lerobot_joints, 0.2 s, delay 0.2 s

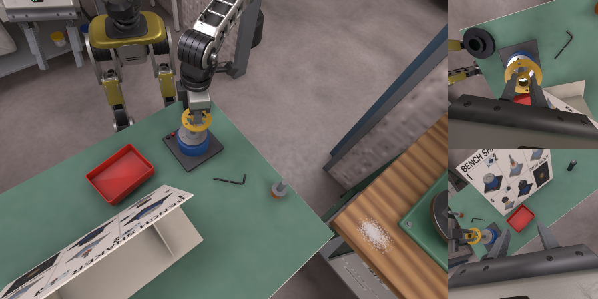R joints 123 31 -88 102 -92 93 -107, 480 -102 335, 57 -4 -82, -6 -100 0, 56. L joints 114 25 -114 71 115 -85 127, 537 157 169, 0 0 -100, 100 -7 0, 26. Torso joints 415. Camera 947 69 741, -45 20 -87, 26 96 9
{"right_j1.pos": 123.1, "right_j2.pos": 31.2, "right_j3.pos": -87.8, "right_j4.pos": 101.9, "right_j5.pos": -92.0, "right_j6.pos": 93.5, "right_j7.pos": -106.9, "right_grip.pos": 51, "left_j1.pos": 113.8, "left_j2.pos": 24.9, "left_j3.pos": -113.9, "left_j4.pos": 71.3, "left_j5.pos": 114.7, "left_j6.pos": -85.0, "left_j7.pos": 126.8, "left_grip.pos": 24, "t1.pos": 415.3}

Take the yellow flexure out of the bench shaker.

{"right_j1.pos": 123.1, "right_j2.pos": 31.2, "right_j3.pos": -87.8, "right_j4.pos": 102.0, "right_j5.pos": -91.9, "right_j6.pos": 93.5, "right_j7.pos": -106.9, "right_grip.pos": 51, "left_j1.pos": 111.1, "left_j2.pos": 27.0, "left_j3.pos": -116.6, "left_j4.pos": 58.8, "left_j5.pos": 114.6, "left_j6.pos": -86.3, "left_j7.pos": 112.5, "left_grip.pos": 0, "t1.pos": 415.3}
